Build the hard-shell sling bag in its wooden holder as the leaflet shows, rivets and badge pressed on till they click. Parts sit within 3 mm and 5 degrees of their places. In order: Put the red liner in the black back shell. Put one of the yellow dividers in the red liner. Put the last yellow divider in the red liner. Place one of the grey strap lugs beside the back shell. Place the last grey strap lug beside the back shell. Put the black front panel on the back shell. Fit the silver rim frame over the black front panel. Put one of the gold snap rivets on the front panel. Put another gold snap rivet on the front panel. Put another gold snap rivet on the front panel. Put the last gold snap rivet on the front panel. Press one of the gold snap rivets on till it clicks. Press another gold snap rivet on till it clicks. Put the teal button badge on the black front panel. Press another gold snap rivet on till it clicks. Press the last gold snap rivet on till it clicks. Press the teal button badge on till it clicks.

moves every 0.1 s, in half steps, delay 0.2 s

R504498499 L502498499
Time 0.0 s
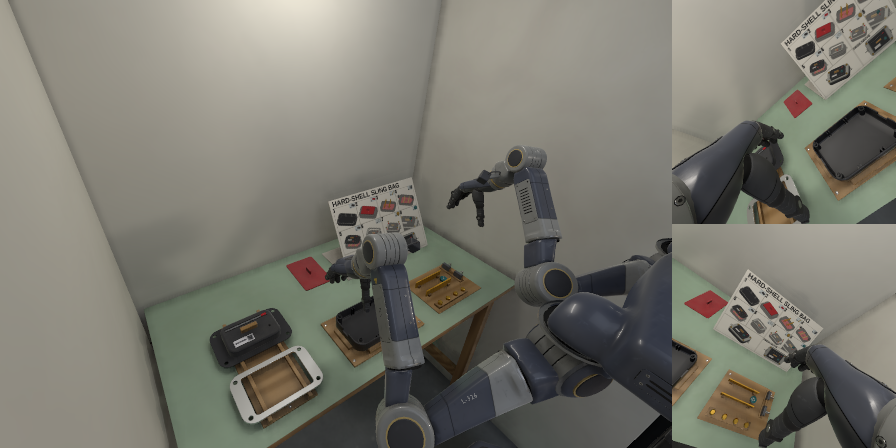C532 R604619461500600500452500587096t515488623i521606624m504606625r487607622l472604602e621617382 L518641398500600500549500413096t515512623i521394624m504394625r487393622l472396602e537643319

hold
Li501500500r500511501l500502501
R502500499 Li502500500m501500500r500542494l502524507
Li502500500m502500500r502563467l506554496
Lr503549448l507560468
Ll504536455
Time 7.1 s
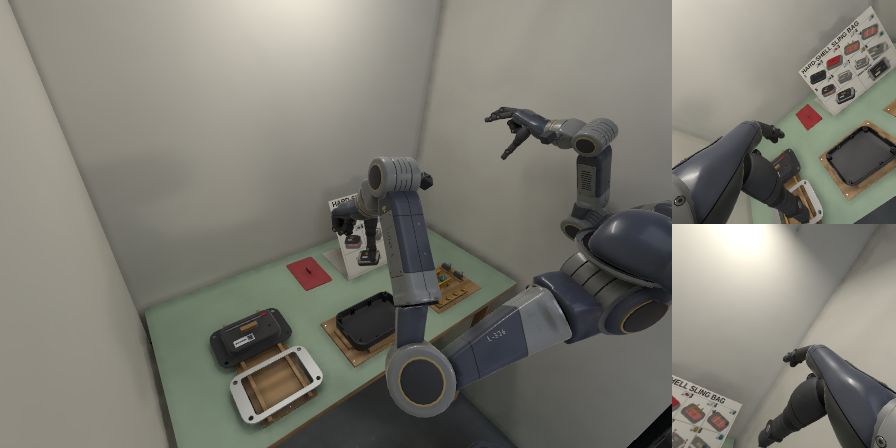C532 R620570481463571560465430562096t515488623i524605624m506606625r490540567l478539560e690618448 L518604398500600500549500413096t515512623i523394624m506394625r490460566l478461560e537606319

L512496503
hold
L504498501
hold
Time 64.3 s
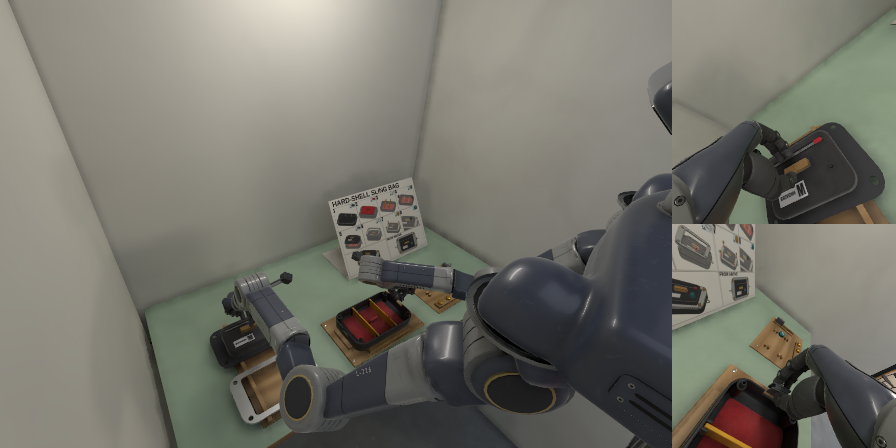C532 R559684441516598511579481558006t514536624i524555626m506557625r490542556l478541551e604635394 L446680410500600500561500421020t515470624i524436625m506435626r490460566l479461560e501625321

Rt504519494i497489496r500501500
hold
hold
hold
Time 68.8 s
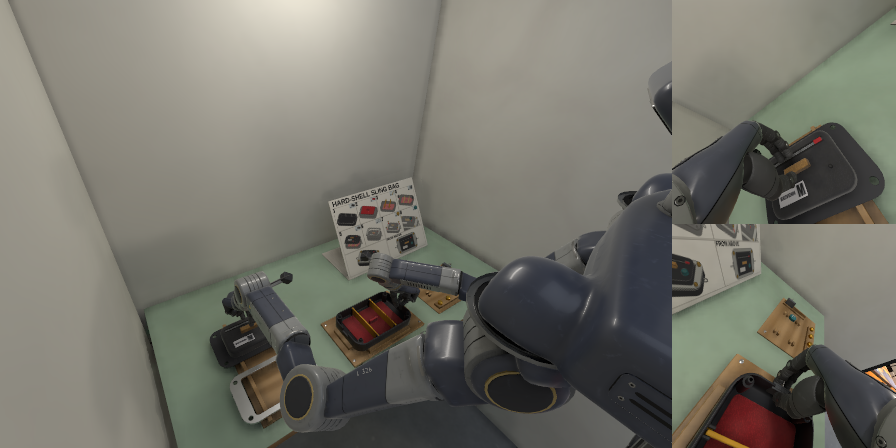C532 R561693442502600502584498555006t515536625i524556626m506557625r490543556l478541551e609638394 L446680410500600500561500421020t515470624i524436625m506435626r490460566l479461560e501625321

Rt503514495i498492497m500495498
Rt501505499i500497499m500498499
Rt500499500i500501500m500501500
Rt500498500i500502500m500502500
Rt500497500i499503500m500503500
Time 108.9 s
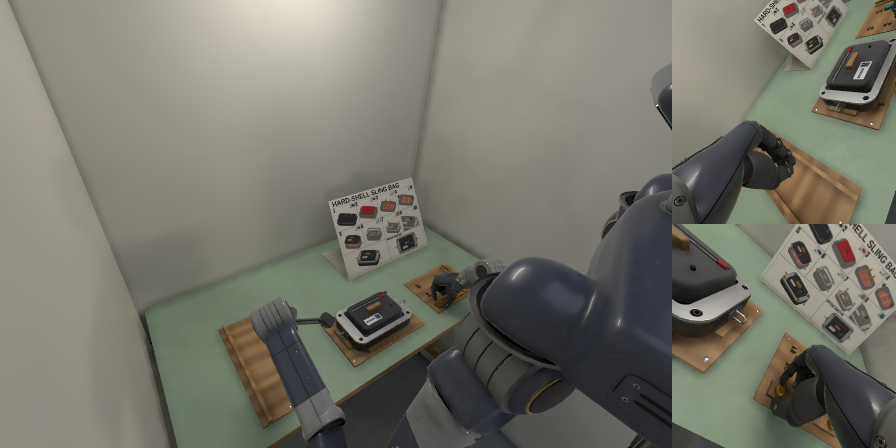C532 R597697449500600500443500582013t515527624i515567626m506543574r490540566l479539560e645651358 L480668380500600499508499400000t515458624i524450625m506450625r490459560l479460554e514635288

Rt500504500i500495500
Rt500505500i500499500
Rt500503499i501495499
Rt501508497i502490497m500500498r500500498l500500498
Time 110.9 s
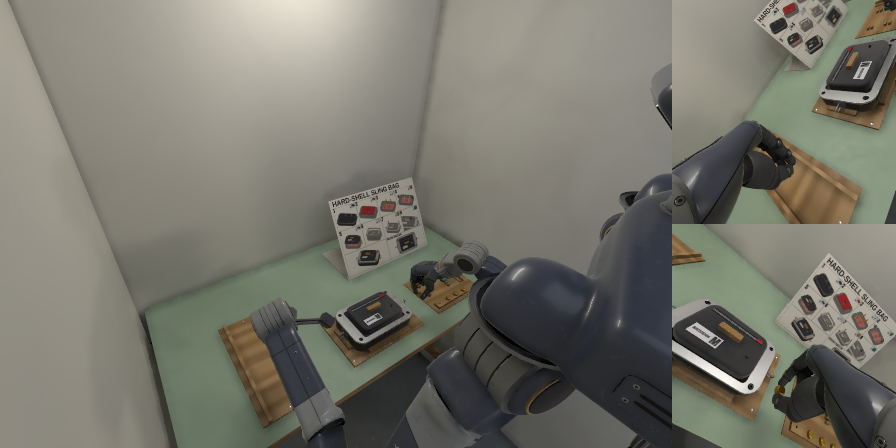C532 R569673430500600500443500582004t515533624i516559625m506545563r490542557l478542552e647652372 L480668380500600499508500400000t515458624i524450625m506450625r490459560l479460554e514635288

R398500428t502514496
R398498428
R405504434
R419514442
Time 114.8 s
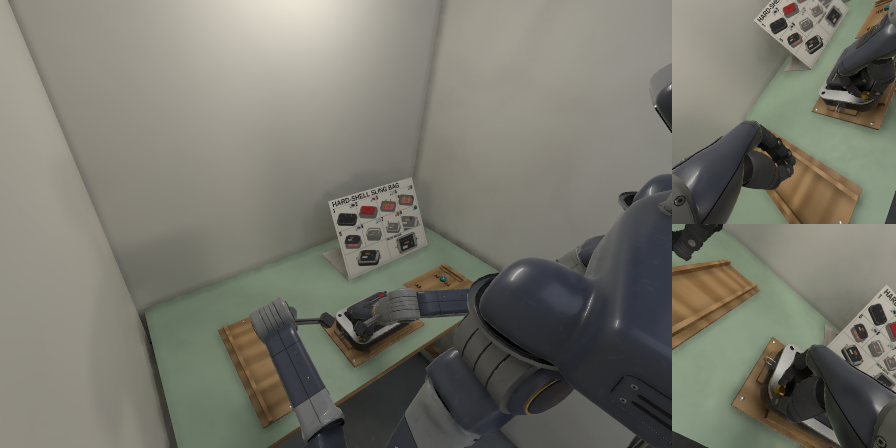C532 R526686402500600500443500582005t515533624i515560626m506545565r490543557l479541552e620643394 L479668380500600500508500400000t515458624i524450625m506450625r490459560l479460554e514635288

R502494500t500497500i500503500
R504484501t500496500i499504500
R506464501t500496500i500505500m500499503r500499502l500499503
R513448505t500497500m500499505r500497504
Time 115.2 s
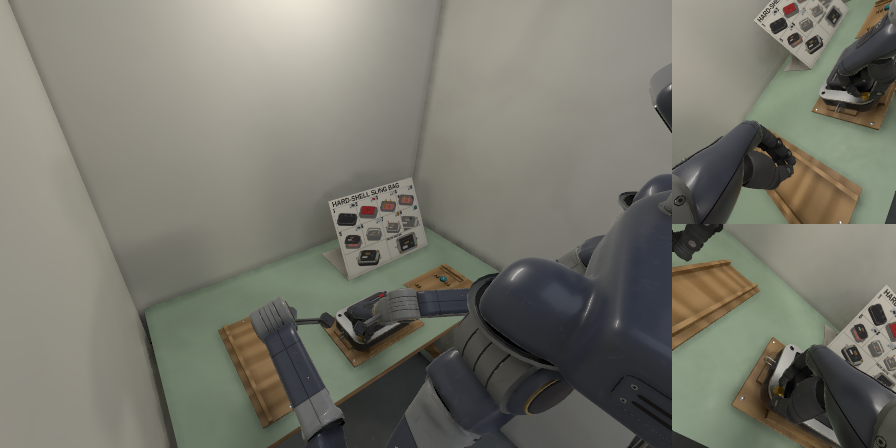C532 R526686402500600500443500582009t515530624i516563626m506545565r490543557l479541552e620643394 L479668380500600500508500400000t515458624i524450625m506450625r490459560l479460554e514635288

R538446523t500498500m500501504r500497504
R568456543m500501504r500498504l500500502
R593476559m500500502r500500502
R607492569i499500500m500500502r500500502l500500502
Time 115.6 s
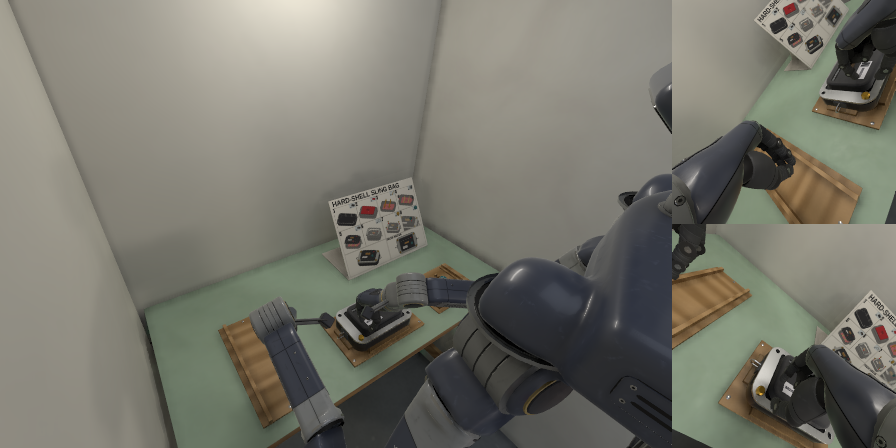C532 R532675406500600500443500582015t515527624i516567626m506544570r490540561l478540555e622643395 L479668380500600500508500400000t515458624i524450625m506450625r490459560l479460554e514635288

R610500572m500500502r500500502
R610500572l500500502
R608500573r500500502
R608500573m500499501r500501502l501499502
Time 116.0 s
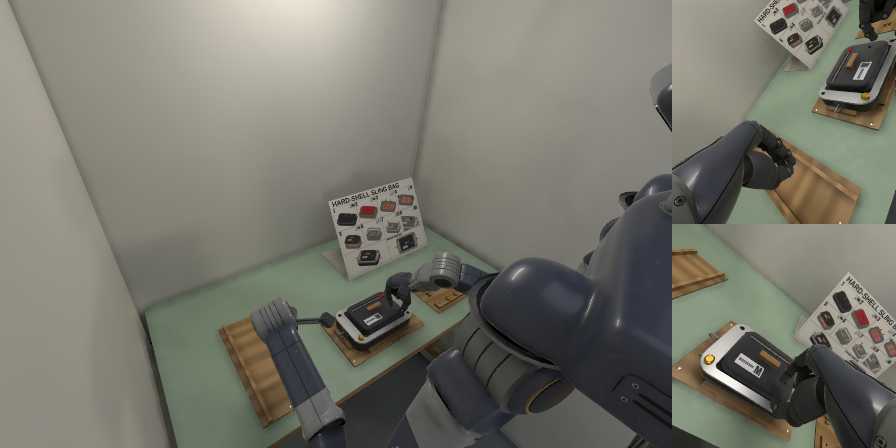C532 R555674421499600500443500582015t515526624i515568626m506544573r490539564l478540557e640650385 L480668380500600500508500400000t515458624i524450625m506450625r490459560l479460554e514635288

R610500572
R610500572
R610500574
R608502571
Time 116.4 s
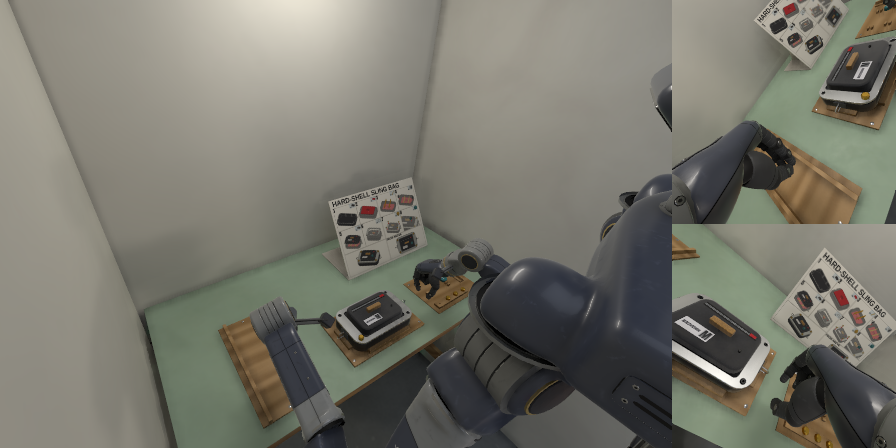C532 R579674436499600500444500583015t515526624i515568626m506543574r491540566l479539559e647652368 L480668380500600500508500400000t515458624i524450625m506450625r490459560l479460554e513635288

R602516565
R587538556
R553572535
R520596511
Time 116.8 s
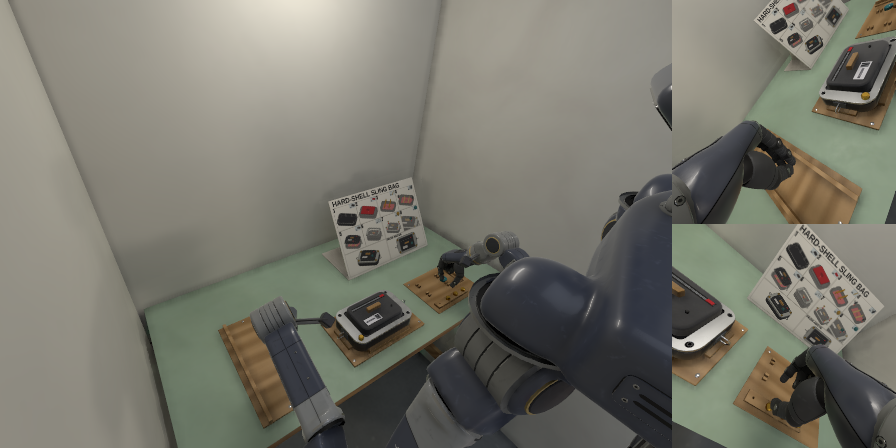C532 R601676451499600500443500583015t515526624i515568626m506543574r491540567l479539559e646652364 L480668380500600499508499400000t515458624i524450625m506450625r490459560l479460554e513635288

R504584499
R499558496
R499532498
R500516498
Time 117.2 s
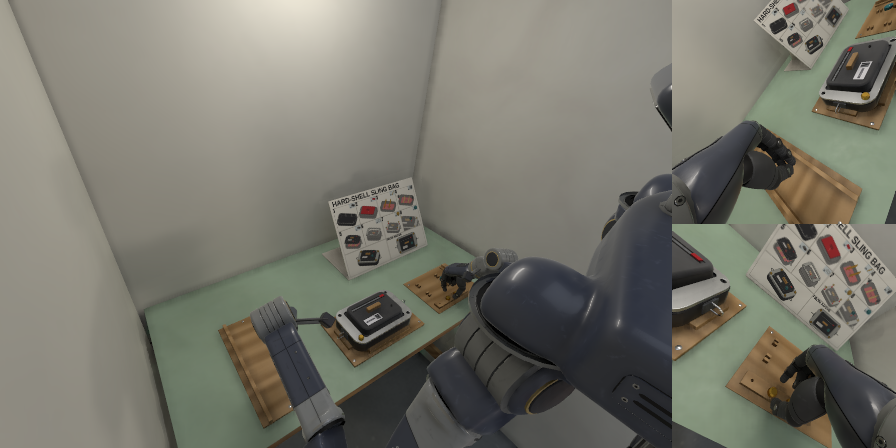C532 R606694454500600500443500582015t515526624i515568626m506543574r491540567l479539559e645652361 L480668380500600499508499400000t515458624i524450625m506450625r490459560l479460554e513635288

R502506499
R502502499
hold
hold
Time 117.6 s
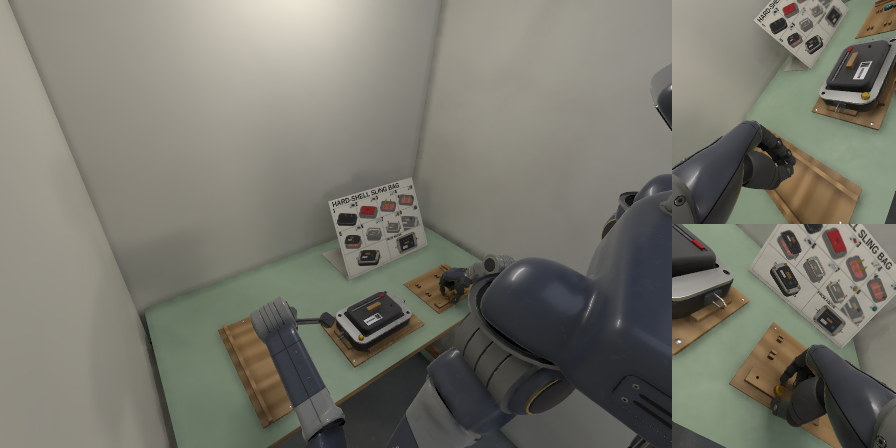C532 R606697454500600500443500582015t515526624i515568626m506543574r491540567l479539559e645652360 L480668380500600499508499400000t515458624i524450625m506450625r490459560l479460554e513635288

hold
hold
R500500498
hold
hold
R500498500
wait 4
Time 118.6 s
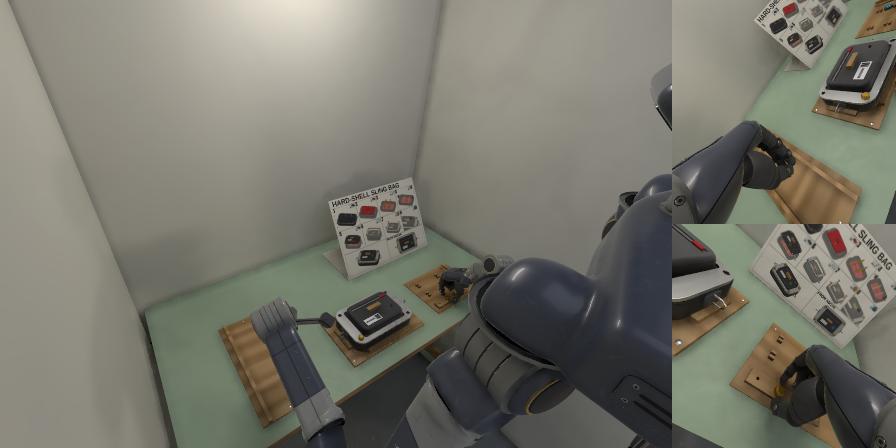C532 R605697454500600500443500582015t515526624i515568626m506543574r491540567l479539559e645652361 L480668380500600499508499400000t515458624i524450625m506450625r490459560l479460554e513635288

hold
Rt500505500i501493500
R502500499
Ri501493499
Rt500504500i501493500
Rt500504500i500494500
Rt500501500i500497499
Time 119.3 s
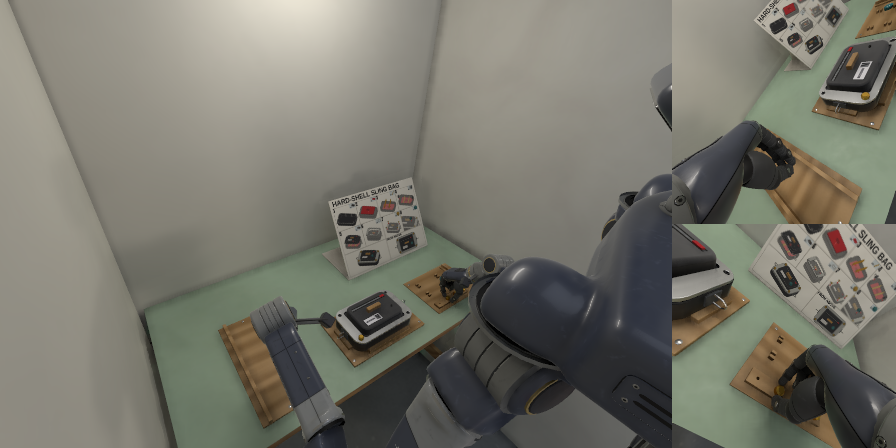C532 R605697454500600500443500582007t515531624i516561626m506543574r491540567l479539559e645652360 L480668380500600499508499400000t515458624i524450625m506450625r490459560l479460554e513635288

Rt501507498i501493497m500500499r499500498l500500499
Rt501512496i502488495m500500497r500500497l500500497
R502494499t501514495i502487495r500500497
R502480499t501515496i502485495m500500497r500500497l501500497
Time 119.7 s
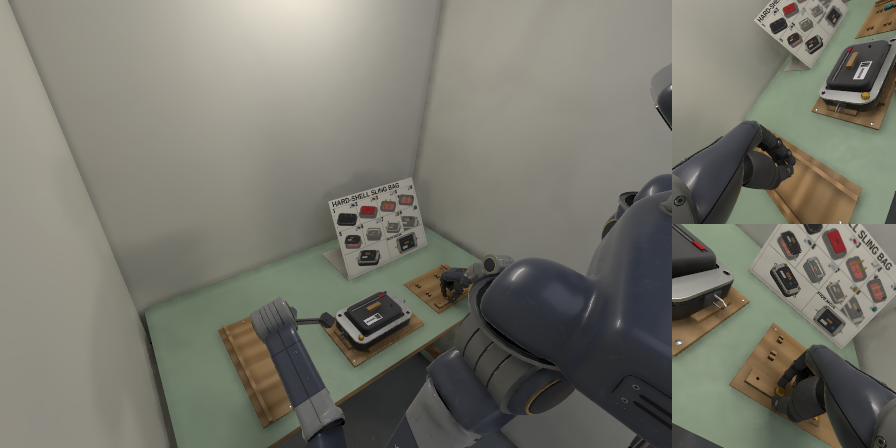C532 R605697454500600500443500582004t515532624i516559626m506543573r490540565l479539559e645652360 L480668380500600499508499400000t515458624i524450625m506450625r490459560l479460554e513635288

R502460499t501514496m500500497r500500497
R502440499t501510498i502490497m500500497r500500497l501501498
R493420496t501506498i501494498m500500497r500500497l500500498
R475404492m500500497r500500497l500501498
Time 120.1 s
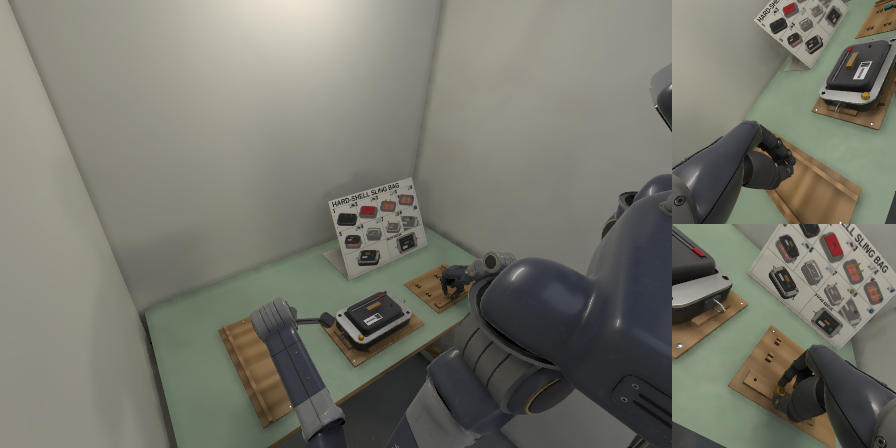C532 R606693454500600500443500582003t515533624i516558626m507544570r490540562l479539556e645652361 L480668380500600499508499400000t515458624i524450625m506450625r490459560l479460554e513635288

R445420481t501508498i501493498m500500497r500501498
R410456470t501509498i502491497l500501499
R388484463t501511497i502490496m500501498r499501498l500501499e509498547
R382496460t501512497i502488496m500501498
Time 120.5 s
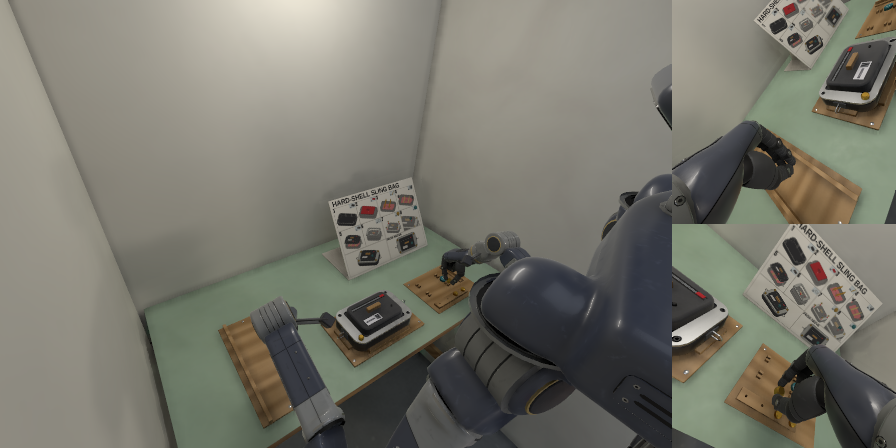C532 R599675452500600500444500583004t515532624i516558626m507544566r491540559l479540553e646652367 L480668380500600499508499400000t515458624i524450625m506450625r490459560l479460554e513635288

R385500458t501513496i501487496r500501498l500501499
R381500457t501512496i501489496l500501499
R380500459t502513496i502487495m500500499r500501499
R380498459t502514495i503485494r499501499
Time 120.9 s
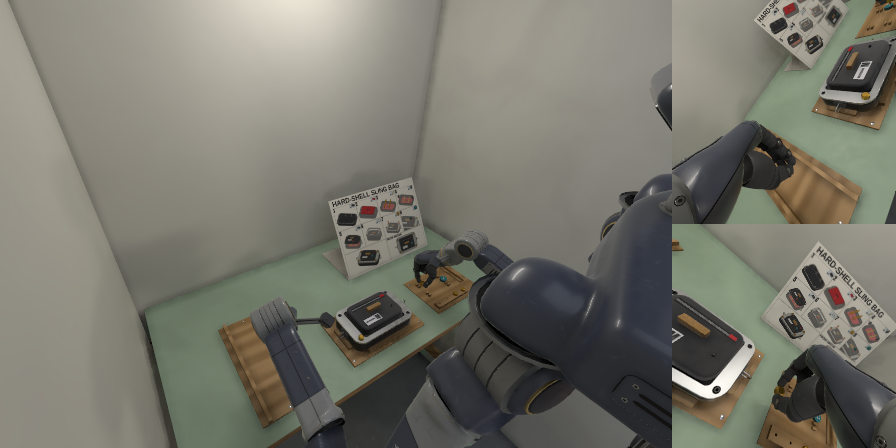C532 R574673444500600500443500582004t515533624i516558626m507545564r490541557l478541552e646651379 L480668380500600499508499400000t515458624i524450625m506450625r490459560l479460554e513635288

R383498458i502486495
R382498460e419462563
R382498460e410456550
R382498460e402452532
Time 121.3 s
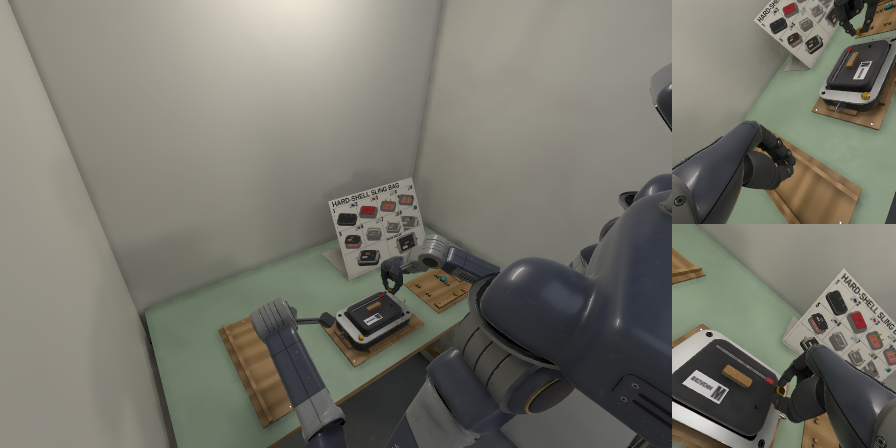C532 R547673436501600500443500582004t515533624i516558625m507545563r490542556l478542551e635646395 L480668380500600499508499400000t515458624i524450625m506450625r490459560l479460554e514635288

R392504462e404452514
R409514468
R438524477
R472532489
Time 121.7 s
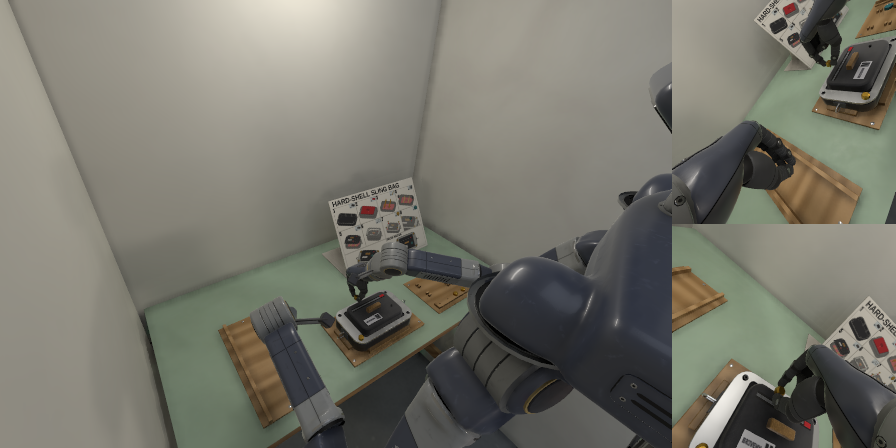C532 R518674426501600500443500582004t515533624i516558625m507545563r490543556l478542551e610634403 L479668380500600499508499400000t515458624i524450625m506450625r490459560l479460554e514635288

R496530499
R504520501t502512497i502488496r500501500
R504510501t501507498i501492497
Rt501506499i501493498m500500501
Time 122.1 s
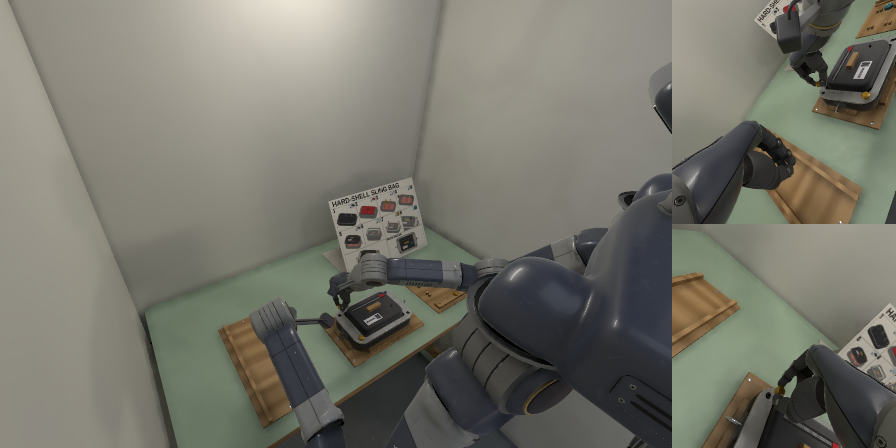C532 R512680424500600500443500582004t515533624i516558625m507545563r490543556l478542551e606633401 L479668380500600499508500400000t515458624i524450625m506450625r490459560l479460554e514635288

Rr500500501l500499501
Rm500500502r500499501
Ri501493498r500499501l501499501
hold
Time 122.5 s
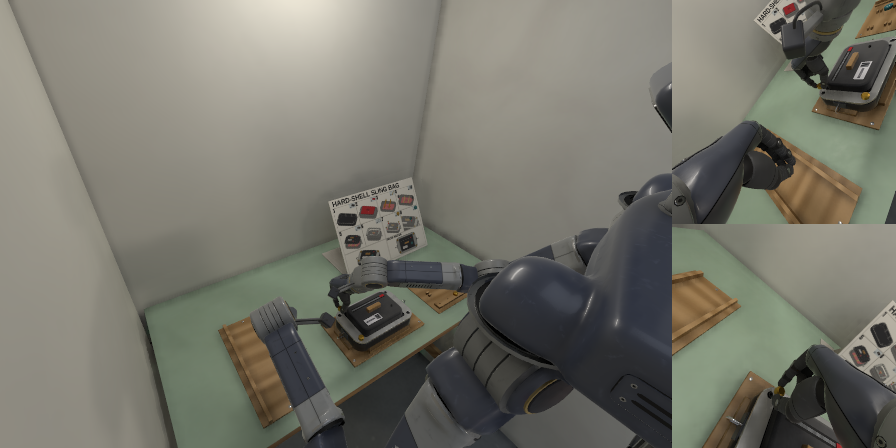C532 R511681424500600500443500582005t515532624i516558626m507545563r490543556l478542551e606633401 L479668380500600500508500400000t515458624i524450625m506450625r490459560l479460554e514635288

hold
R506498499
hold
hold
R502498500
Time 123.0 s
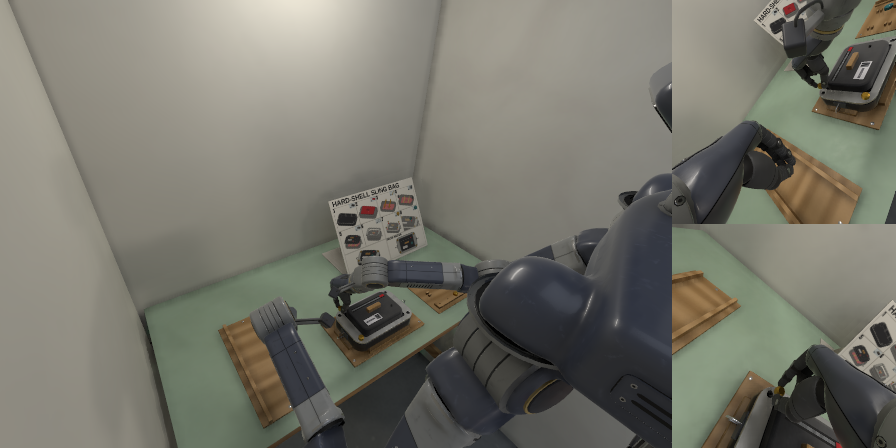C532 R512681424500600500443500582005t515532624i516558626m507545565r490542557l479541552e607633401 L479668380500600500508500400000t515458624i524450625m506450625r490459560l479460554e514635288

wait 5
R502504499
R500508498
R500510498
R500510498
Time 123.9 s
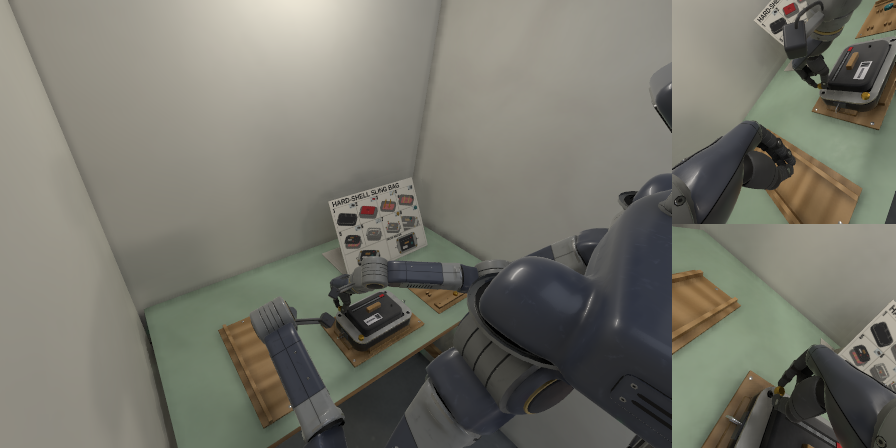C532 R512682424500600500443500582005t515532624i516558626m507545565r490542557l479541552e607633401 L479668380500600500508500400000t515458624i524450625m506450625r490459560l479460554e514635288

R500510498
R502508499
R502506499
R502508499
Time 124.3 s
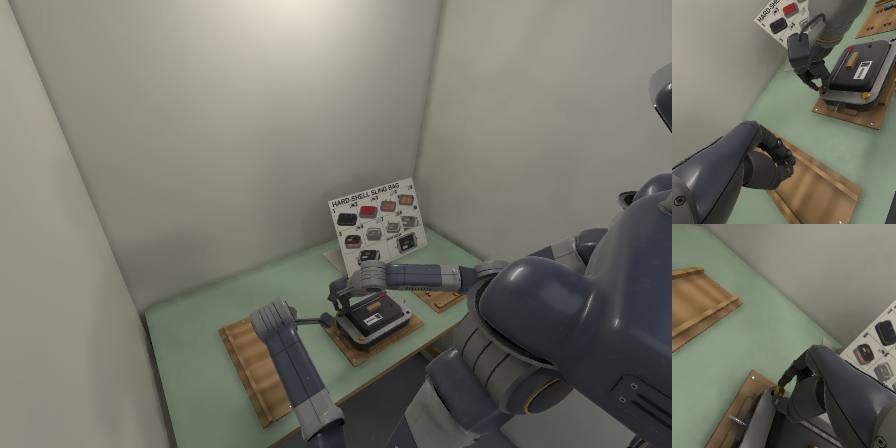C532 R511685424500600500443500582005t515532624i516558626m507545565r490542557l479541552e606633400 L479668380500600500508500400000t515458624i524450625m506450625r490459560l479460554e514635288

hold
hold
hold
R504500499t501504499i501497499
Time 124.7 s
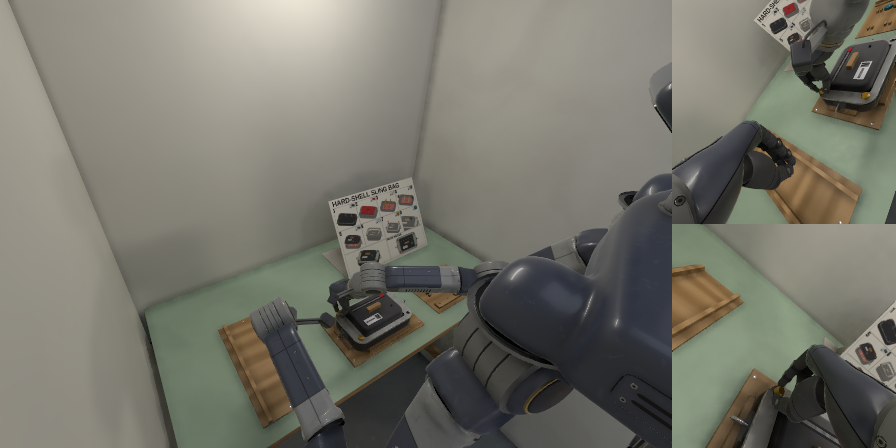C532 R511686424500600500443500582005t515532624i516558626m507545565r490542557l479541552e606633400 L479668380500600500508500400000t515458624i524450625m506450625r490459560l479460554e514635288

Rt501500500i500499500
R502500500t500498500i500501500
R502498500t500497500i500502500
R502492499t500496500i500504500
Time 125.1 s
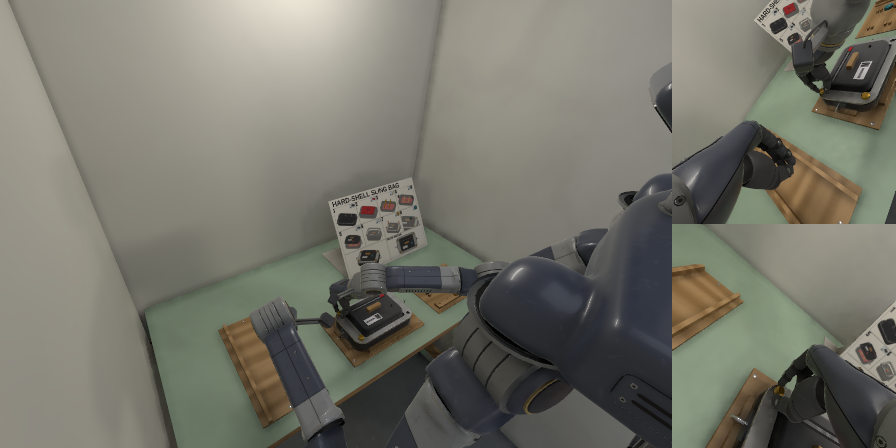C532 R511686424500600500443500582006t515531625i516560626m507545565r490542557l479541552e606633400 L479668380500600500508500400000t515458624i524450625m506450625r490459560l479460554e514635288

R504484499t500494500i499508500m500500502r500500502l500500502
R506466501t500497500m500498504l500499502
R514448503m500500503r500497504l501497503
R544446515m500500502r500497504l501498503
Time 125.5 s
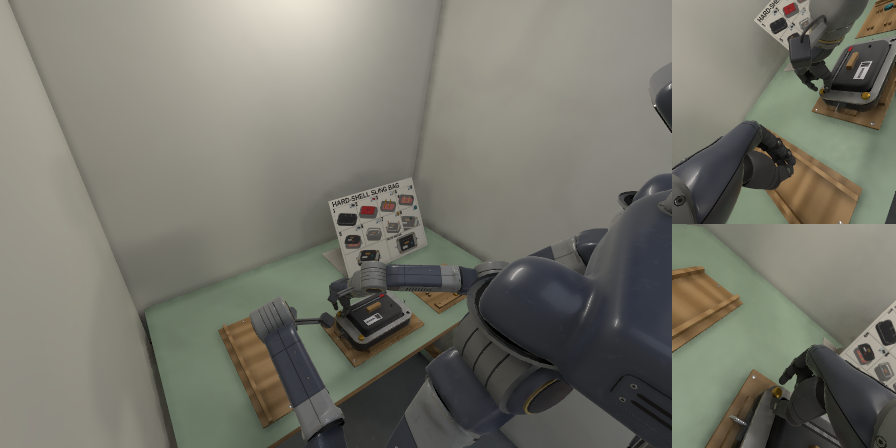C532 R512683424500600500443500582015t515525625i515567626m507544567r490542559l478541554e607633401 L479668380500600500508500400000t515458624i524450625m506450625r490459560l479460554e514635288

R578458527m499500502l501499503e562526517
R606478538m499500502r500500502
R621494543m500500502r500500502l500500502
R627500545m500500502
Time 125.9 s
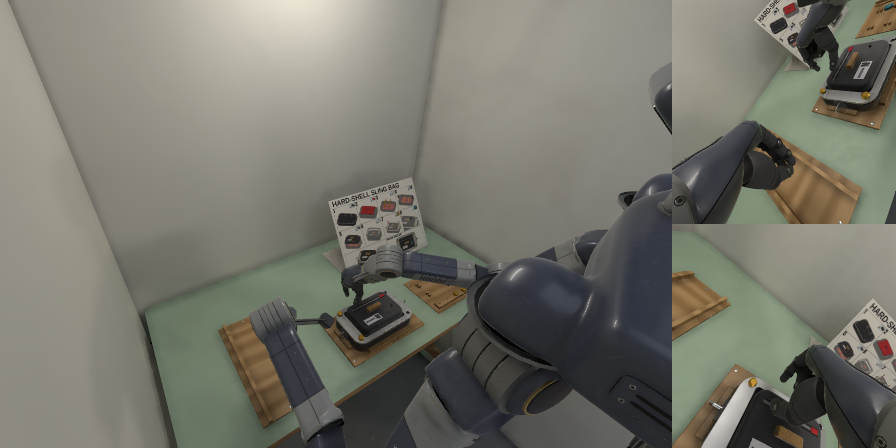C532 R523674428499600500443499582016t515526625i515568626m506544569r490539563l479538557e614636403 L479668380500600500508500400000t515458624i524450625m506450625r490459560l479460554e514635288

R626500542m500500502r500501502
R626502542m500500502l500501501
R625502544m500500502
R625500544m500500502
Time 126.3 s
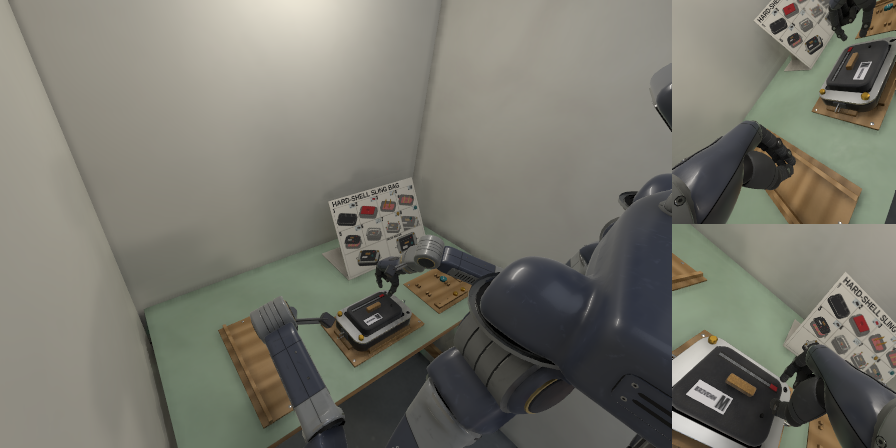C532 R550673437499600500443499582016t515526625i515568626m506544572r490540565l479538559e635646396 L480668380500600500508500400000t515458624i524450625m506450625r490459560l479460554e514635288

R625500544
R625500544
R623500544
R623500544
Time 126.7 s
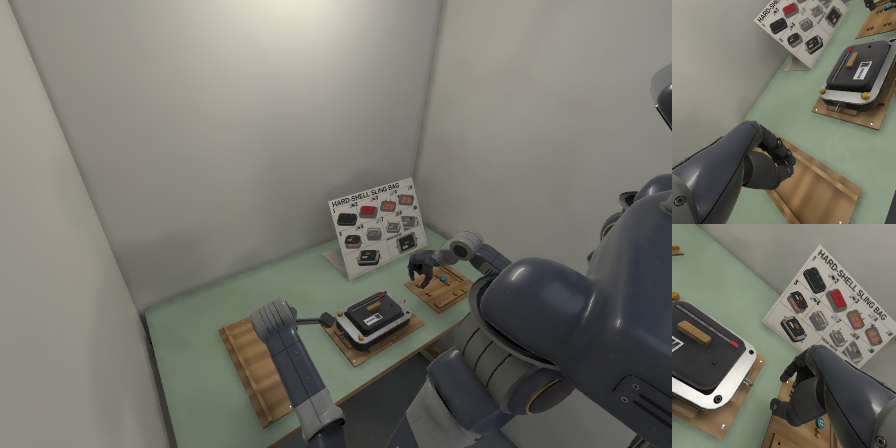C532 R577673447499600500443500583016t515526625i515568626m506543574r490540566l478539559e646651379 L480668380500600500508500400000t515458624i524450625m506450625r490459560l479460554e514635288

R624504542
R614518540
R597538533
R559572520
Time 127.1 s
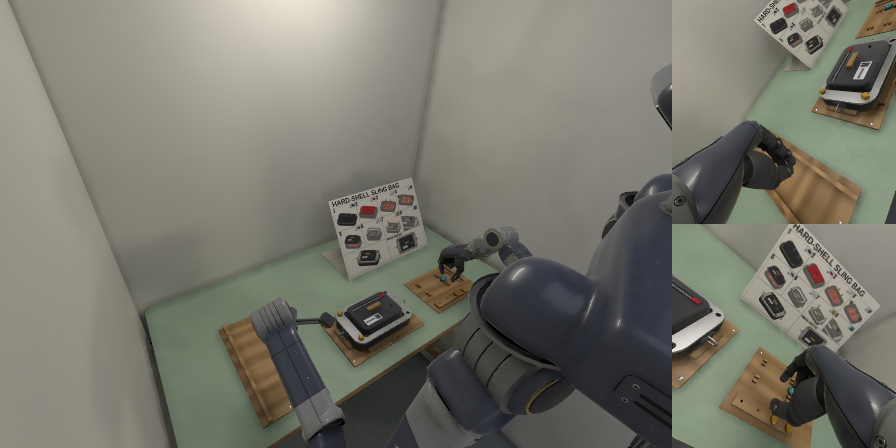C532 R604674456499600500444499583016t515526625i515568626m506543574r490540566l478539559e647652370 L480668380500600499508500400000t515458624i524450625m506450625r490459560l479460554e513635288

R521596507
R502584499
R499558496
R500532498
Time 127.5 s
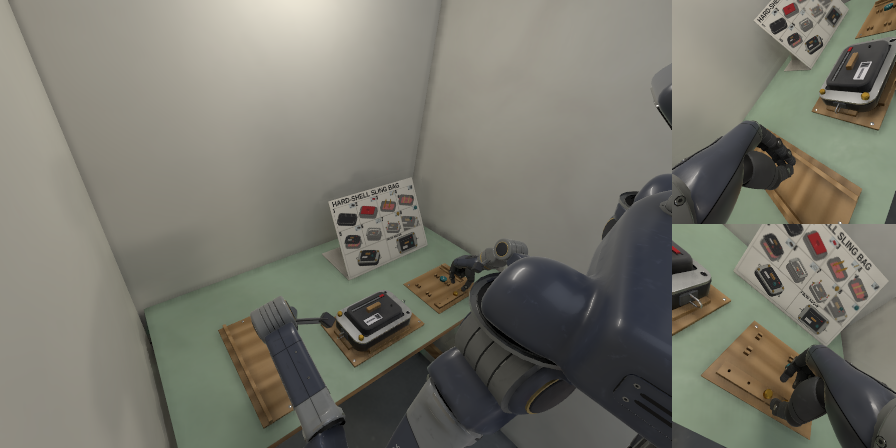C532 R614692460500600499443500582016t515526625i515568626m506543574r490540566l478539559e645652365 L480668380500600499508499400000t515458624i524450625m506450625r490459560l479460554e513635288

R502514499
R502504499
hold
hold
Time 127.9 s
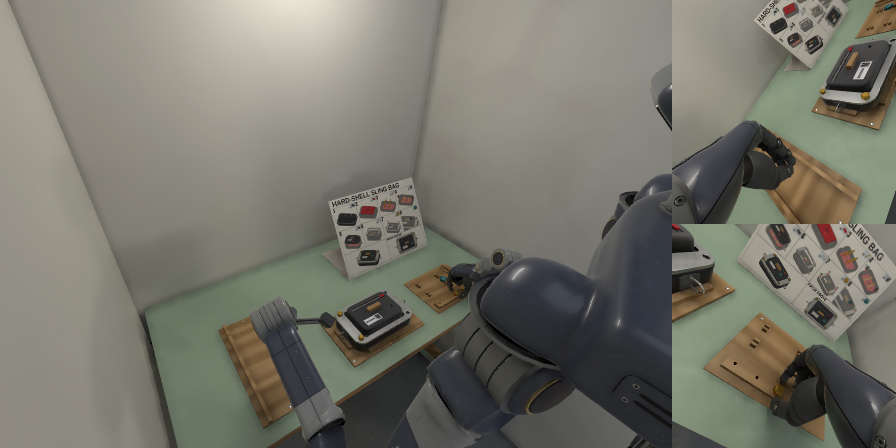C532 R614697460500600500443500582016t515526625i515568626m506543574r490540566l478539559e645652364 L480668380500600499508499400000t515458624i524450625m506450625r490459560l479460554e513635288

hold
hold
R500500500
R499500498
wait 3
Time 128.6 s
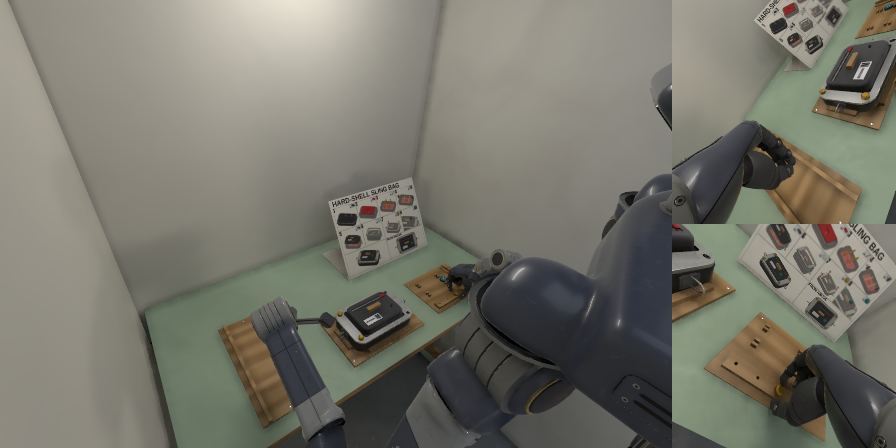C532 R614697460500600500443500582016t515526625i515568626m506543574r490540566l478539559e645652364 L480668380500600499508499400000t515458624i524450625m506450625r490459560l479460554e513635288

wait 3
R502500500
hold
R502500500
hold
hold
Rt500506500i501493500
hold
Rt500506500i501492500
Rt500505500i500493500
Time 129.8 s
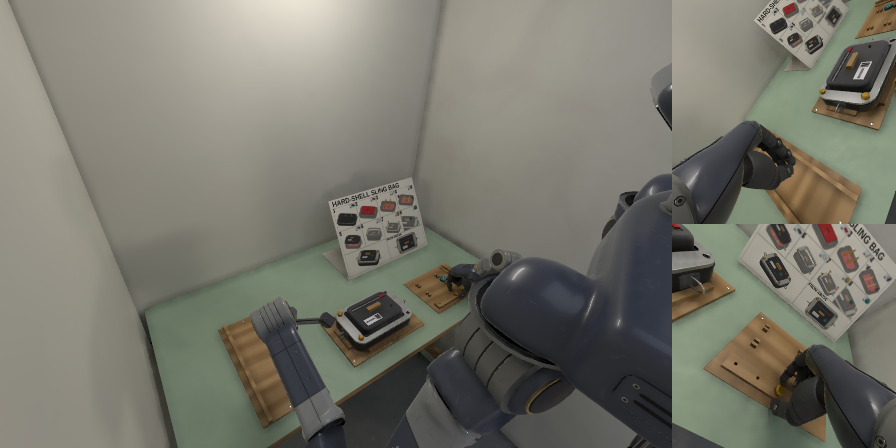C532 R614697460500600500443500582013t515527625i515567626m506543574r490540566l478539559e645652364 L480668380500600499508499400000t515458624i524450625m506450625r490459560l479460554e513635288

Rt500505499i500498499
Rt500502499i500495498
Rt500507498i501490497m500500499r500500499
Rt501512496i502485495m500500497r500500497l501500497
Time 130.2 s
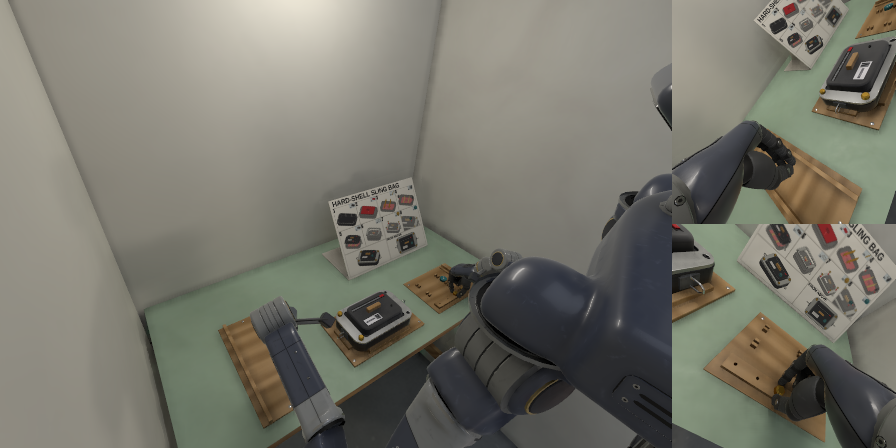C532 R614697460500600500443500582005t515533625i516561626m506544574r490540566l478539559e645652364 L480668380500600499508499400000t515458624i524450625m506450625r490459560l479460554e513635288

Rt501515495i503483494
Rm500500497r500500497
R502492499t501510497i502489497m500500497r500500497l501501498
R502480499t500507498i501492498m500500497l501501498
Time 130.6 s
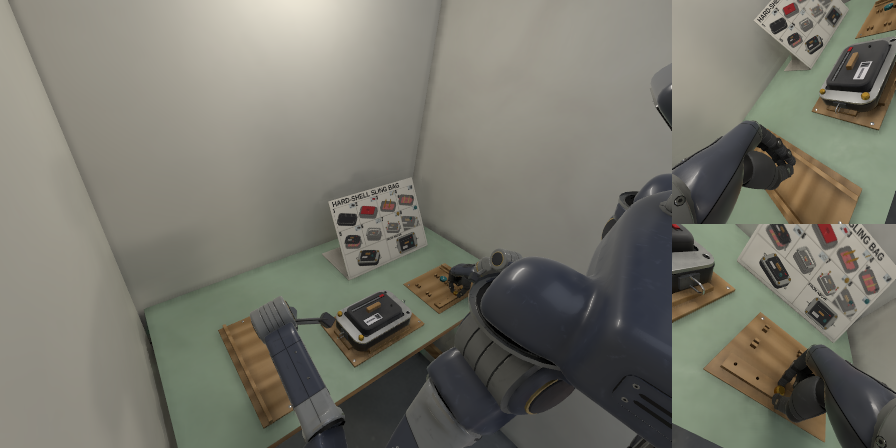C532 R614697460500600500443500582003t515533624i516558626m506544571r490540563l479539557e645652364 L480668380500600499508499400000t515458624i524450625m506450625r490459560l479460554e513635288

R502460500m500500497r500500497l500500498
R502436500t501507498m500500497r500501498l500500498
R486420497m500500497r500501498l500501498
R459416492
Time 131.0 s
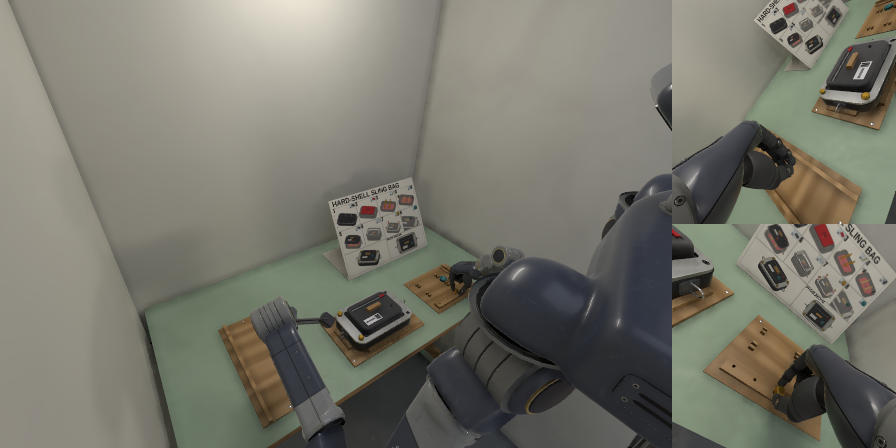C532 R614693460500600500443500582004t515533624i516559626m506544568r490540560l479540555e645652365 L480668380500600499508499400000t515458624i524450625m506450625r490459560l479460554e513635288

R425434486r499501499e515498541
R393468483t501509498i502491497
R379494479t500508498i501493497m500501499r500501499
R372500478500500500500t501508498i501493498
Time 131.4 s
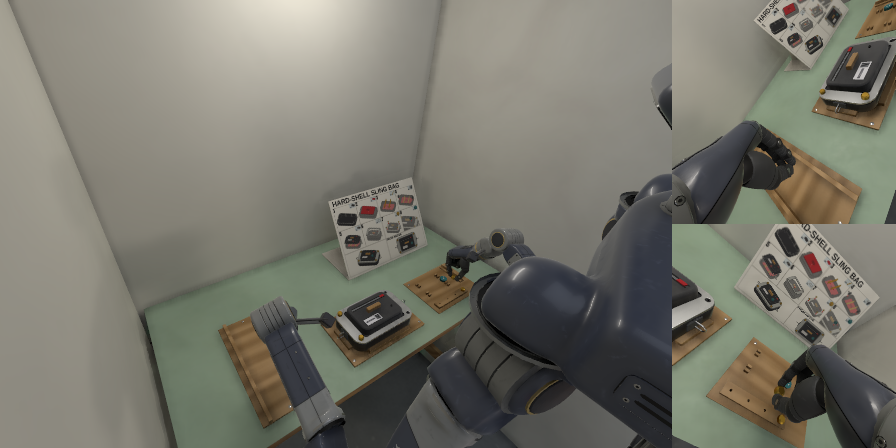C532 R604676459500600500443500582004t515532624i516559626m507544565r490541558l479541553e647652371 L480668380500600499508500400000t515458624i524450625m506450625r490459560l479460554e513635288

R372498478t501509497i501491497l500500499
R372498478t501511497i501490497m500500499r500501499
R378500479t501512497i502488496l500501499
R386504479t501513496i502486495m500500499r499501499
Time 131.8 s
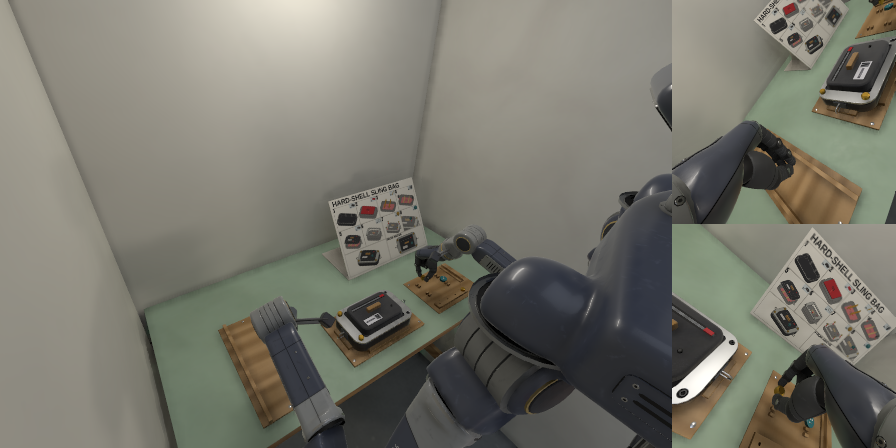C532 R573676454501600500443501582005t515533624i516559626m507545564r490542557l479541552e645649388 L480668380500600499508499400000t515458624i524450625m506450625r490459560l479460554e514635288

R413510483t502514496i503485495
R455522491t502515495i503484494m500500499
R486524497r500500499e496496507
R500518498t501513496i501487495
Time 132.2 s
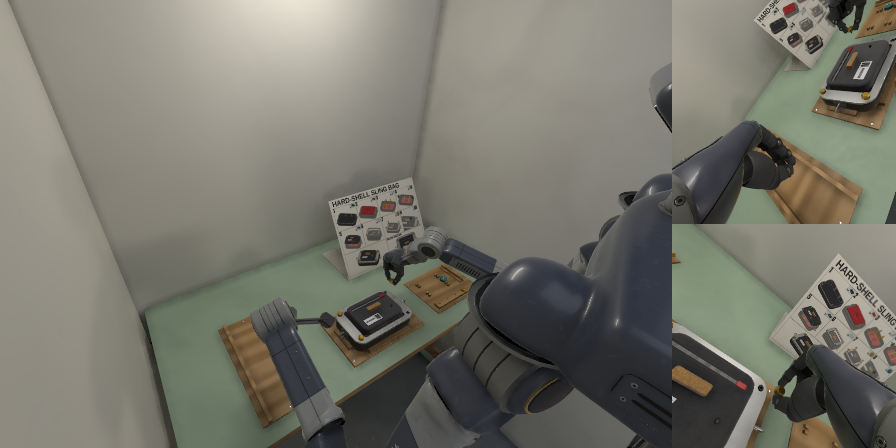C532 R551678451501600500443500583004t515533624i516558626m507545563r490543557l478542551e636645398 L479668380500600499508499400000t515458624i524450625m506450625r490459560l479460554e514635288

R504508501t501508498i501491497
Rt501507498i501493498m500500501
R502500500r500500501
Rm500499502l500499501
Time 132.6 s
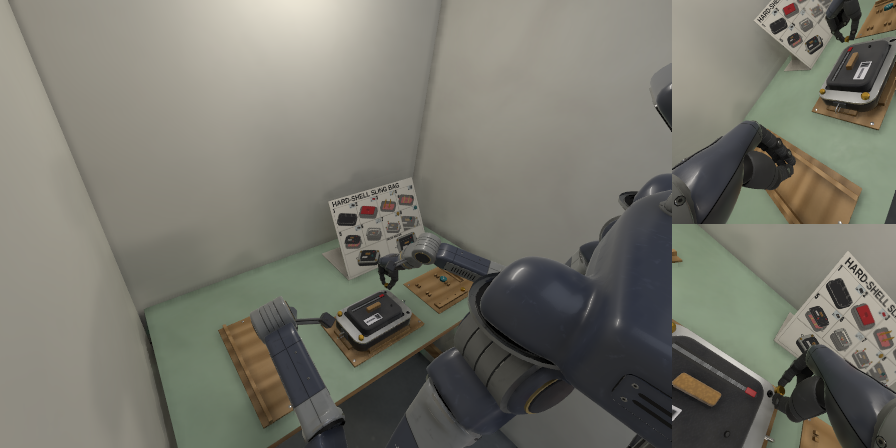C532 R550681450500600500444500583004t515533624i516559626m507545563r490543556l478542551e636645398 L480668380500600500508500400000t515458624i524450625m506450625r490459560l479460554e514635288

hold
hold
hold
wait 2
R500504498
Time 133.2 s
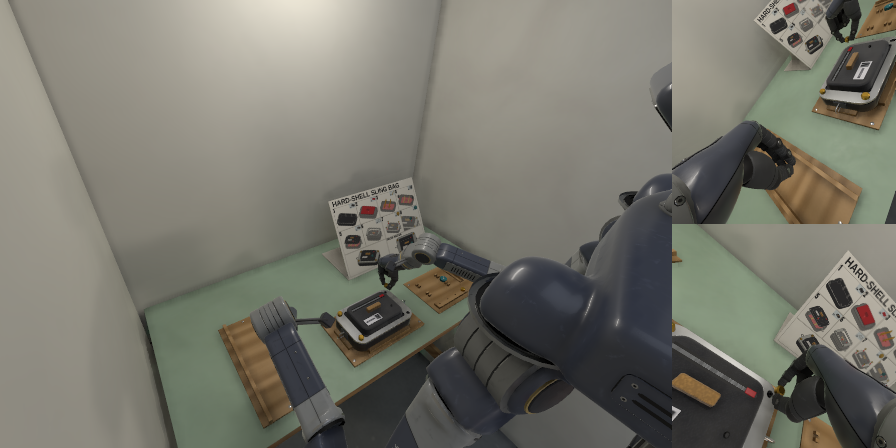C532 R550681450500600500444500583004t515533624i516559626m507544565r490543557l478541552e636645398 L480668380500600499508499400000t515458624i524450625m506450625r490459560l479460554e514635288

R500510498
R502512499
R502512499
R502510499
R502510499
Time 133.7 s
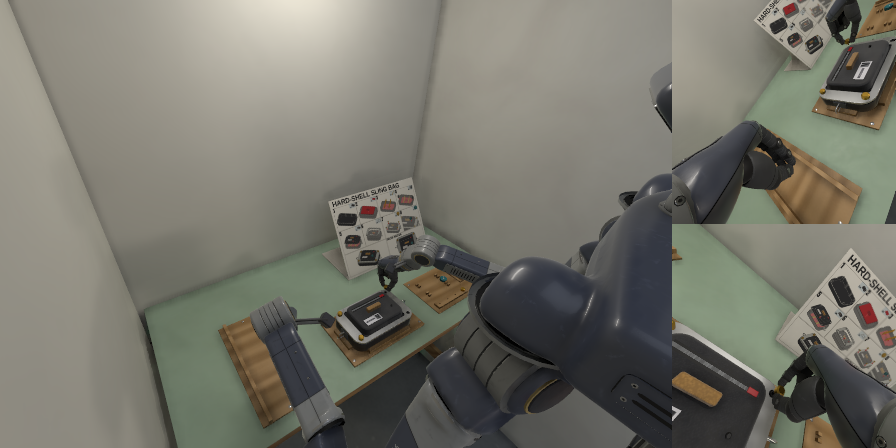C532 R550683450500600500444500583004t515533624i516559626m507544565r490543557l478541552e636645398 L480668380500600499508499400000t515458624i524450625m506450625r490459560l479460554e514635288

R502510499
R502508499
hold
R502500499
